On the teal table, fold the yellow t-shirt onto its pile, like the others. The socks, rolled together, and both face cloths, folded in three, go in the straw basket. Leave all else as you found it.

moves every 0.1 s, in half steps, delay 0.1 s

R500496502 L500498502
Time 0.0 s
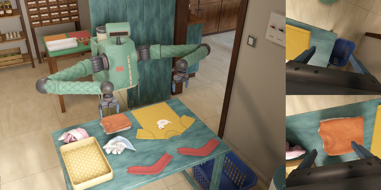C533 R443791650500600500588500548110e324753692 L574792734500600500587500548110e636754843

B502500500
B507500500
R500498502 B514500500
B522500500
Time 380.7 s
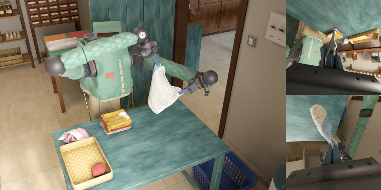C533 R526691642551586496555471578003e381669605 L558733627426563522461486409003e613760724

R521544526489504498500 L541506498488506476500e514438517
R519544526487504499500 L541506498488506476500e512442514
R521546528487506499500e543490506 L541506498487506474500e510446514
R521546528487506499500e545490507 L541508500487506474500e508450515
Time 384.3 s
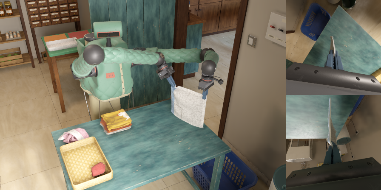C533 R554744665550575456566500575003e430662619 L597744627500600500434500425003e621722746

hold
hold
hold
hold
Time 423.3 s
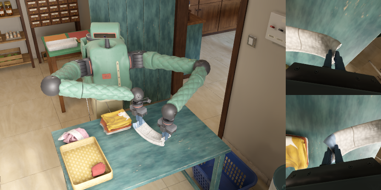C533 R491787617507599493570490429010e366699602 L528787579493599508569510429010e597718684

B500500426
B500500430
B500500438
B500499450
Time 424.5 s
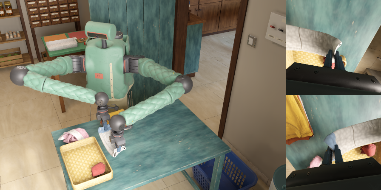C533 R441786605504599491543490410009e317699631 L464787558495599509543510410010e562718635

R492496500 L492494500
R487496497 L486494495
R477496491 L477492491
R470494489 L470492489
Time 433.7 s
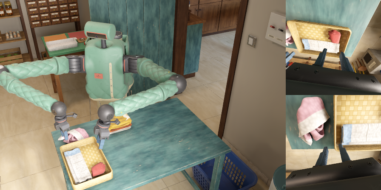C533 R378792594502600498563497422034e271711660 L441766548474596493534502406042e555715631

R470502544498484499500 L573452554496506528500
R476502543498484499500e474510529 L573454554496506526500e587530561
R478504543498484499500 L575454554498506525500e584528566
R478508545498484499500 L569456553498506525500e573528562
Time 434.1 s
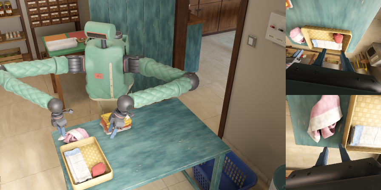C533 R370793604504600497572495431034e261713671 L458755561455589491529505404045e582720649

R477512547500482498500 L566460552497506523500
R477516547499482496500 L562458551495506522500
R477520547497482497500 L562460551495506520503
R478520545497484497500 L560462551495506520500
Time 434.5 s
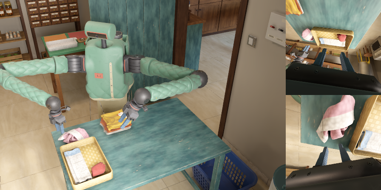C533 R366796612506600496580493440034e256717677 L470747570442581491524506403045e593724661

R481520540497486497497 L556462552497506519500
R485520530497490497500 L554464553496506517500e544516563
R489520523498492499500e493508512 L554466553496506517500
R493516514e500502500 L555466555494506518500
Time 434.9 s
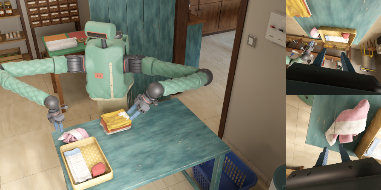C533 R362800620509599495585490448033e250722686 L482740580431572490520505402048e604729676

R499512506500498500500e504506491 L554468553494506518500
R500514502e507510486 L552470553494504518500
R500514502 L552470551496504517500
R499510502 L545472551496506516500
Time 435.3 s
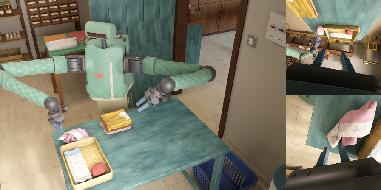C533 R362805621509599495586489450031e250723686 L495733593421561490515503401048e615733696

R499508502 L541476548495506514500
R500508502 L535478543495504514500
R500506502 L529482536497502511500
R500506502 L526484531498502509500
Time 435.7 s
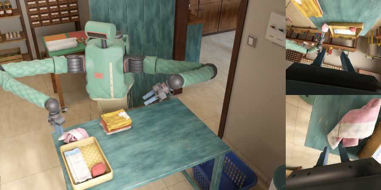C533 R362806622509599495586489450031e250724686 L503729601416553490512501401048e619735706

R499504502 L521486526498502507500
R499502502 L515490521498502507500
R499500502 L508492517
L502494510
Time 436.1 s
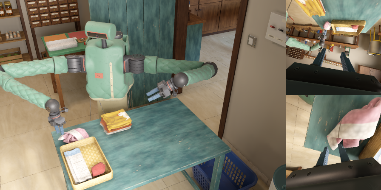C533 R362808622509599495586489450031e250724686 L508727606413548490511500401048e621736714

hold
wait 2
L499496502
R497498503
L496496501
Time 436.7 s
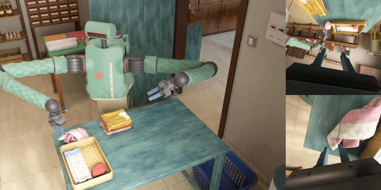C533 R362808622509599495586489450031e250724685 L509727607412547490511500401048e621736715

R497500503
hold
hold
hold
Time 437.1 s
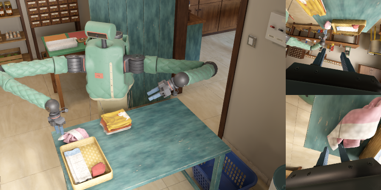C533 R362808622509599495586489450031e250724686 L508726607412547490511500401048e621736715

R496502501500494500500
R492508500500488500500
R490514500500484500500
R492518500500484500500
R494518501500486500500
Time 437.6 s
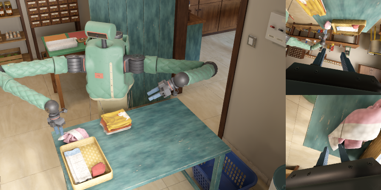C533 R361810622509599495590490457031e249725686 L508726607412547490511500401048e621736715

R496518501
R496516501500496500500
R497516503
R499512502e505498488
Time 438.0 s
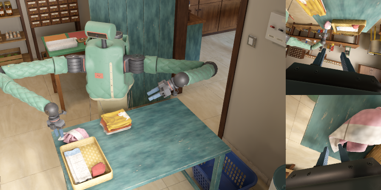C533 R360814621510599496592490463031e249727686 L508726607412547490511500401048e621736715

R499508502
hold
R499502502
hold
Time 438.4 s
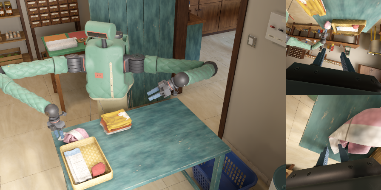C533 R360816622510599496592490463031e250727685 L508727607412547490511500401048e621736715

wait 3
R499500502
R499502502
R498502500500500500497
R500502500
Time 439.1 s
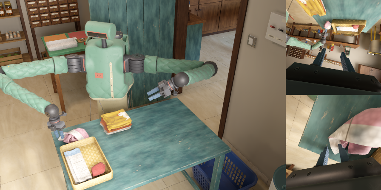C533 R360817622510599496592490463031e250727685 L508726607412547490511500401048e621736715

R502504500
R504502501500500498495
R504502499500500498491
R504502499
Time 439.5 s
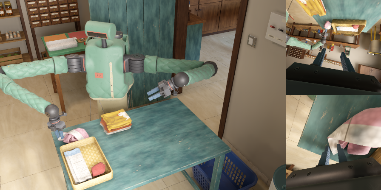C533 R361817621510599496592489463020e250727684 L508726607412547490511500401048e621736715

R504502499500500500494
R504502501
R502502501500500500497
R502502501
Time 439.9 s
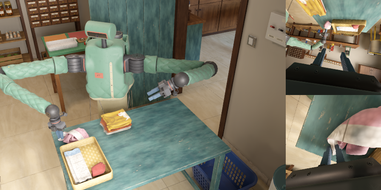C533 R362817621510599496592489463013e251727683 L508727607412547490511500401048e621736715

R504502501500500500495
R504502501
R504502501500500500496
R504502501
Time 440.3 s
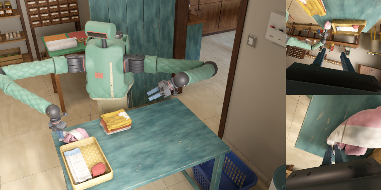C533 R363817620510599496592489463005e251727682 L508726607412547490511500401048e621736715

R502502500
R502502500
R500502502
R499502502500500500490
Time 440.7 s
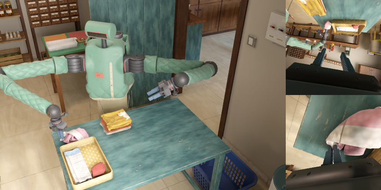C533 R363817620510599496592489463005e252727681 L508726607412547490511500401048e621736715

R499502502
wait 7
R499498502
R497496503
R499494502
R499488502
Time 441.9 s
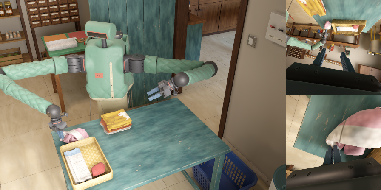C533 R363817620510599496592489463004e252727682 L508727607412547490511500401048e621736715

R501482504500502500500
R501480504
R502476501
R502472501502502500500
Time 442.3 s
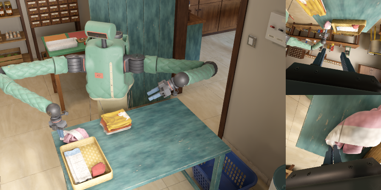C533 R364814620510599496592489462004e251726682 L508726607412547490511500401048e621736715

R504468501
R504464501502504500500
R507456502500506500500e508480492
R507450502500506500500e510474491
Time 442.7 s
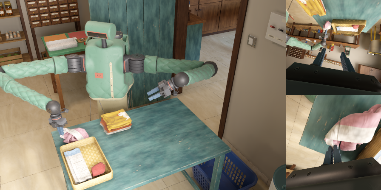C533 R365808620510599497591490461004e252724682 L508726607412547490511500401048e621736715

R507446504502506500500
R509444504502508500500
R511438503501514498500
R511432503501520496500
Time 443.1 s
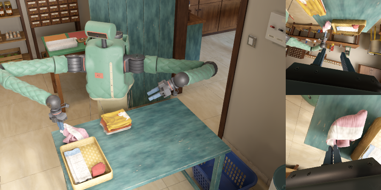C533 R367797621510599497589490456004e252719682 L508726607412547490511500401048e621736715

R513426503501524496500
R514422505501528494500e506470501
R516418504502532493500e506466501
R517418504502534491500e508468500
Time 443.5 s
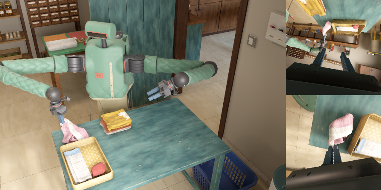C533 R370780621513599496579487440004e253712684 L508726607412547491511500401048e621735715

R519416503504536491500e510470498
R519414503504536491500e508472498
R519416503504536491500e510470498
R519420503504534493500e511468495
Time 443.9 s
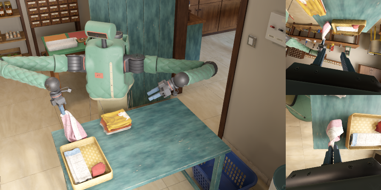C533 R374763622517598495560485421004e254706685 L508726607412547490511500401048e621736715

R521418503506534490500e513466495
R521420501506532490500e513466495
R520420499506532490500
R524418498506534490500
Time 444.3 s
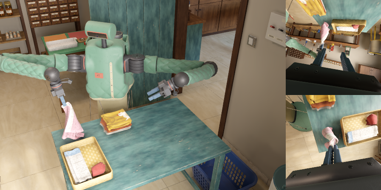C533 R378749622522597494541485410004e255700685 L508726607412547490511500401048e621736715

R526418498508534490500
R528416497508534490500e524458488
R528418497510534491500e526456487
R530420495510534491500e527458485
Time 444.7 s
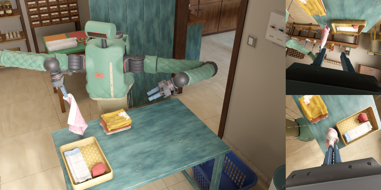C533 R384732621527596493517488402004e259692684 L508726607412547490511500401048e621735715

R532422494510534489500e529462485
R533424494512534489500e531460484 L497496503
R536428495512532491500e533460482
R538430495512532491500e536460479
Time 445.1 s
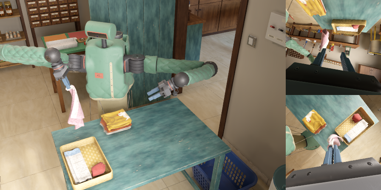C533 R391716619531595494492496400004e264683683 L508727607412547490511500401048e621736715

R544432493514532490500e542458477
R548432492517532492500e545456474
R556430492517532492500e553452471
R560432492517532492500e556452470
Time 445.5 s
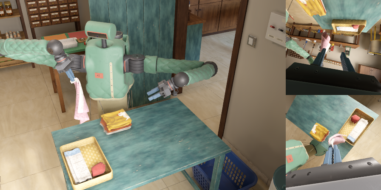C533 R401702617536593496470508405004e272674680 L508726607412547490511500401048e621736715

R564436491518532491500e561454471
R567438490518532491500e565456470
R571440489519530493500e569456469
R571442489519530493500e570458468
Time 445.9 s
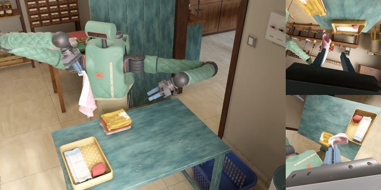C533 R416687615541591500448523418004e287661674 L508726607412547490511500401048e621736715

R571450489519530493500e570462468
R569458489519528493500e569466471
R566464490519526495500e569470471
R564468491517524496500e567474471
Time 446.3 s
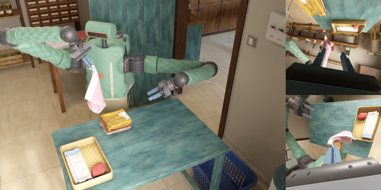C533 R432677612544589505434536435004e300653670 L508727607412547490511500401048e621736715

R564472491517524496500e567476471
R564474491518522498500e567478471
R558478492516520498500e567482471
R552482493514518499500e560488475
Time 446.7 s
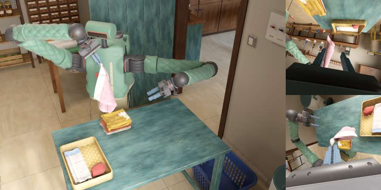C533 R446672609547588509425545451004e313647666 L508726607412547490511500401048e621735715

R546484495514516499500e558492476
R544486495512514499500e556492476
R538490495510512500500e550494477
R532492496510510500500
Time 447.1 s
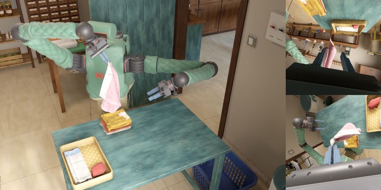C533 R455670608548587512421549463004e320645665 L508726607412547490511500401048e621736715

R526494498508508500500
R520496497506506501500
R516496500504506499500
R513496501504504499500
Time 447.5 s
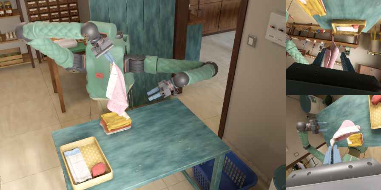C533 R461669606548586514419550471004e326644663 L508726607412547490511500401048e621735715

hold
hold
hold
hold
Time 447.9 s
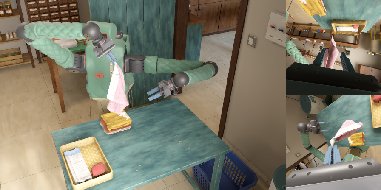C533 R463669606549586515418551473004e328644662 L508726607412547490511500401048e621735715

hold
R499498502500502500500
hold
R497496503
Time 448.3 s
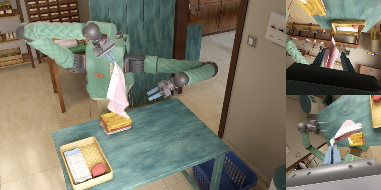C533 R463669606549586515418551473004e328644662 L508726607412547490511500401048e621735715

hold
R497496503
hold
hold
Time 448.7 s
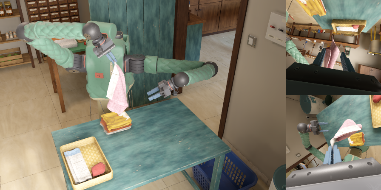C533 R463669606549586514418551473004e328644662 L508726607412547490511500401048e621735715

hold
hold
hold
hold
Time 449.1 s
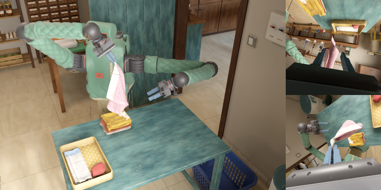C533 R463669606549586514418551473004e328644662 L508726607412547490511500401048e621735715

hold
hold
hold
hold
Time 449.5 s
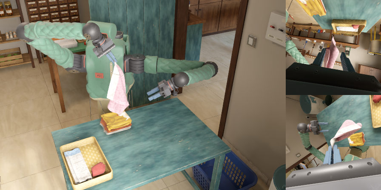C533 R463669606549586514418551473004e328644662 L508726607412547490511500401048e621735715

hold
hold
hold
hold
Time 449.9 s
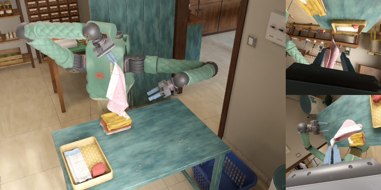C533 R463669606549586514418551473004e328644662 L508726607412547490511500401048e621735715

hold
hold
hold
hold
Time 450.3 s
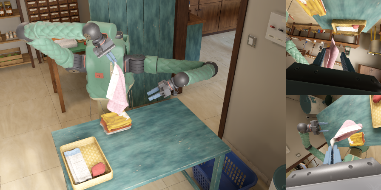C533 R463669606549586514418551473004e328644662 L508726607412547490511500401048e621735715

hold
hold
hold
R497498503498498500500 L499496502500502500500
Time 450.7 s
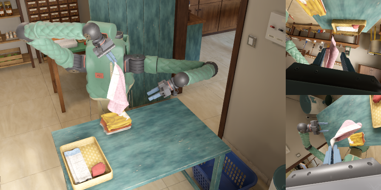C533 R463669606549586514418551473004e328644662 L508726607412547490511500401048e621735715

R497498503496494499500
R497498503496492499500 L496496501500502500500
R497498503494490499500 L496496501500502500500
R497498503492488500500 L496496501500504498500
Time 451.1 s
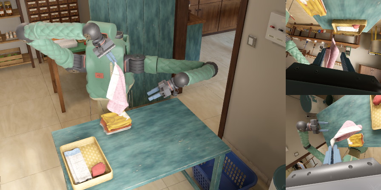C533 R463669606548586514420550467004e328644661 L508726607412547492509500400048e621735714

R499498504490486500500 L496494501500504498500
R499498504488482501500 L496494501500504500500
R499498502487478499500 L496494501500504500500
R497500503485476499500e514512482 L496496501500506498500
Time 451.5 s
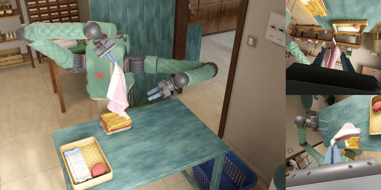C533 R463669606546588513424547455004e328645660 L508726606412547494507500400048e621735712

R497500503484474500500 L496496499500506498500
R497498505482472500500 L496494499500506500500
R497500503482470500500 L496494499500506500500
R497500503482470500500 L496494499500508500500
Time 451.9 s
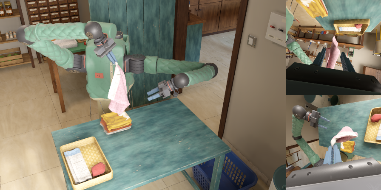C533 R463670606544589511434541437004e329647659 L508726606412548498502500400048e620735710

R497502503482470502500 L496494499501508498500
R497502503482470502500 L496494499501508498500
R499500502482468502500e518512481 L494494499500508500500
R499498504484468500500 L493494498500508500500
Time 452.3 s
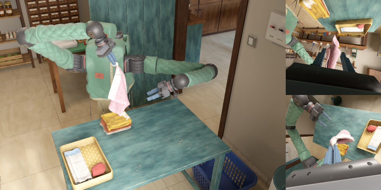C533 R463671606541591509450531419004e329649656 L507725605413549503497501400048e619735706

R499500504484468502500 L495494497500510500500
R497502503484470502500 L495494497500510500500
R497500503484470502500 L493494498500510500500
R497500503484468502500 L493494498500510500500
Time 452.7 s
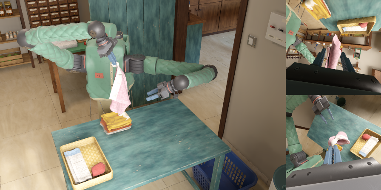C533 R463671606538592507469520407004e330651654 L507725604413548509490501401048e617735702

R497498503484468502500 L495492497500510500500
R499500502484468502500e517512484 L495492497500510500500
R497500503484468504500 L493494498502512501500
R497500505484468504500 L494494499502512501500
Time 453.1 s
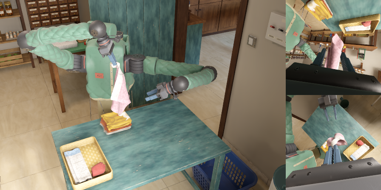C533 R463672606535594505491509401004e331653652 L506724603414548516482501402048e616735698

R497500503484468504500 L495494497500510502500
R497500503486468503500 L493494498500510502500
R497500503486468503500 L493494498500510502500
R499500502486468503500 L495492497500510502500
